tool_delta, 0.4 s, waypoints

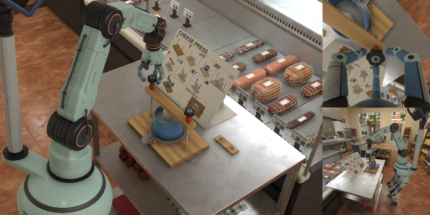R 14 1152 1547, 1 100 0, -68 0 74, 53, tips 0 -34 146, 30 17 146, -30 17 146. Base. Camera 1388, 3 65 76, 100 -4 0

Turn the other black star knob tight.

R500500500500500397500t500500500i500501500m499500500 B500500500
